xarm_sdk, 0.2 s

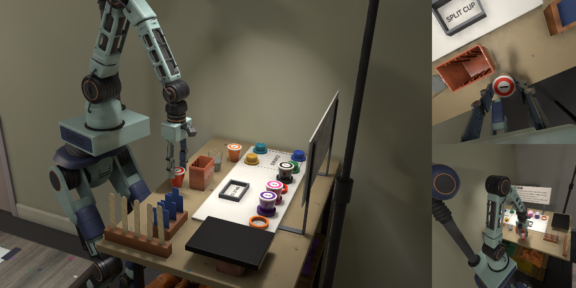R 367 42 68, 0 0 -100, 12 -99 0, 54. Base. Camera 1317 -922 775, -57 71 -41, 77 64 2
arm.set_servo_cartesian([367.1, 41.7, 67.8, 180.0, 0.2, 6.9])
arm.set_gripper_position(333)
base.move(0.0, 0.0, 0.0)

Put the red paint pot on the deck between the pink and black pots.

arm.set_servo_cartesian([367.1, 41.7, 74.8, 180.0, 0.2, 6.9])
arm.set_gripper_position(286)
base.move(-0.1, 0.0, 0.0)
